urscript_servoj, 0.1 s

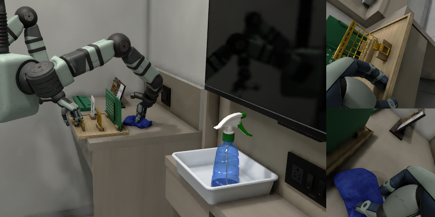R joints 118 18 -9 75 -44 -28 -37, 564 -231 19, -18 14 -97, 68 73 -2, 8, tips 26 18 105, 17 41 105, 3 35 104, -10 38 102. L joints 137 -9 21 132 -23 24 -54, 348 -33 19, 7 -5 -100, -35 93 -8, 25, tips 12 -21 104, 20 -58 105, 5 -58 105, -8 -34 55. Torso joints 614. Base. Camera -757 -1221 507, 81 53 -25, 55 -84 2
servoj([2.0560, 0.3210, -0.1608, 1.3135, -0.7603, -0.4964, -0.6487]) # right
rq_move(230) # right
set_thumb([0.026, 0.018, 0.105]) # right
set_index([0.017, 0.041, 0.105]) # right
set_middle([0.003, 0.035, 0.104]) # right
set_ring([-0.010, 0.038, 0.102]) # right
servoj([2.3851, -0.1622, 0.3716, 2.3015, -0.3972, 0.4209, -0.9494]) # left
rq_move(176) # left
set_thumb([0.012, -0.021, 0.104]) # left
set_index([0.020, -0.058, 0.105]) # left
set_middle([0.005, -0.058, 0.105]) # left
set_ring([-0.008, -0.034, 0.055]) # left
set_torso([0.614])
set_base([0.000, 0.000, 0.0000])

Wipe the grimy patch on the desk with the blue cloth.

servoj([1.9728, 0.2936, -0.0745, 1.1550, -0.7308, -0.5473, -0.5722]) # right
rq_move(254) # right
set_thumb([0.015, 0.043, 0.098]) # right
set_index([0.016, 0.027, 0.099]) # right
set_middle([0.004, 0.032, 0.102]) # right
servoj([2.3813, -0.1683, 0.3718, 2.3003, -0.3912, 0.4173, -0.9457]) # left
rq_move(177) # left
set_middle([0.005, -0.058, 0.106]) # left
set_base([0.000, 0.000, -0.0001])
